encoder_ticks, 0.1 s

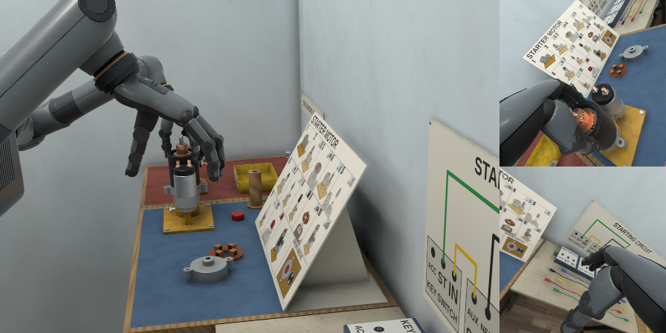R joints 57 79 -17 111 -101 96 -141, 503 -219 1186, 0 0 -100, 100 0 0, 96, tips 17 -13 122, 29 106 124, 6 107 125, -18 107 121. L joints -29 60 44 133 86 -79 -8, 397 424 1014, -1 -1 -100, -91 42 0, 65, tips 18 -6 124, 27 -88 125, 6 -88 125, -14 -43 56. Torso joints 637. Base. Camera 675 -1080 1461, -7 95 -31, 100 6 -5
2692,2950,1859,3310,893,3141,447,96,17,-13,122,29,106,124,6,107,125,-18,107,121,1721,2735,2546,3563,3031,1145,1954,65,18,-6,124,27,-88,125,6,-88,125,-14,-43,56,637,0,0,2048

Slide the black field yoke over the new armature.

2689,2952,1861,3311,895,3139,447,96,17,-13,122,29,106,124,6,107,125,-18,107,121,1721,2736,2548,3564,3032,1144,1955,51,22,-54,112,25,-62,122,6,-65,120,-13,-43,56,637,0,0,2048
